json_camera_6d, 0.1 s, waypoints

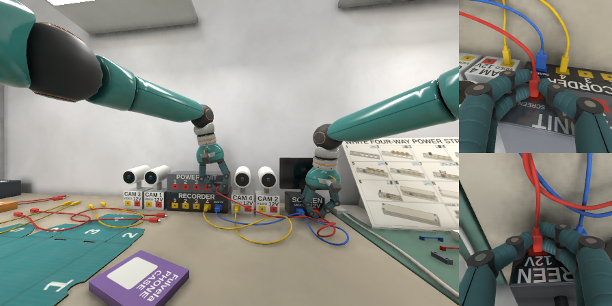R 276 184 474, 2 97 23, -99 0 12, 5, tips 0 -10 144, 12 12 146, -12 13 146. L -43 114 514, 18 97 18, -98 16 12, 5, tips 0 10 145, 12 -13 146, -12 -13 146. Base. Head 7 0. Camera 1062, 0 -100 0
{"right": {"position": [0.276, 0.184, 0.474], "rotation": [-0.118, 0.229, -0.966, -0.993, -0.003, 0.121], "gripper": 0.005, "thumb": [0.000, -0.010, 0.144], "index": [0.012, 0.012, 0.146], "middle": [-0.012, 0.013, 0.146]}, "left": {"position": [-0.043, 0.114, 0.514], "rotation": [-0.086, 0.201, -0.976, -0.980, 0.160, 0.120], "gripper": 0.005, "thumb": [0.000, 0.010, 0.145], "index": [0.012, -0.013, 0.146], "middle": [-0.012, -0.013, 0.146]}, "base": [0.000, 0.000, 0.000], "head": [0.119, 0.001]}

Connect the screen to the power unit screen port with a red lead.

{"right": {"position": [0.277, 0.182, 0.474], "rotation": [-0.127, 0.239, -0.963, -0.992, -0.003, 0.130], "gripper": 0.000, "thumb": [0.000, 0.017, 0.127], "index": [0.012, -0.012, 0.134], "middle": [-0.012, -0.011, 0.134]}, "left": {"position": [-0.043, 0.114, 0.514], "rotation": [-0.077, 0.211, -0.974, -0.981, 0.160, 0.113], "gripper": 0.000, "thumb": [0.000, -0.017, 0.128], "index": [0.012, 0.011, 0.135], "middle": [-0.012, 0.011, 0.135]}, "base": [0.000, 0.000, 0.000], "head": [0.119, -0.009]}
